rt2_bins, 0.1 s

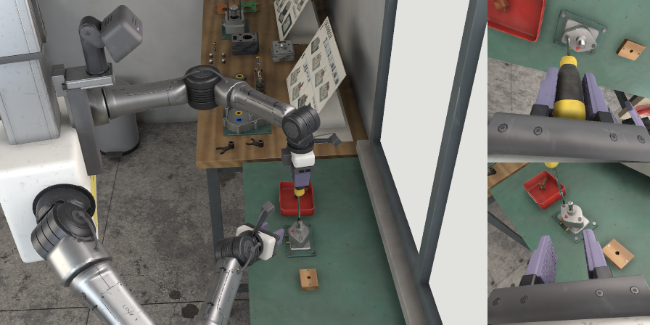R 509 -135 158, 64 64 -43, 71 -71 1, 36. L 621 1 210, 0 -1 -100, -4 -100 1, 29. Base. Camera 249 -1225 1280, 14 77 -62, 98 -21 -4

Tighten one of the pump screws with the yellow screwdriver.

0 128 128 128 128 128 128 158 128 129 128 127 128 172 255 128 128 128
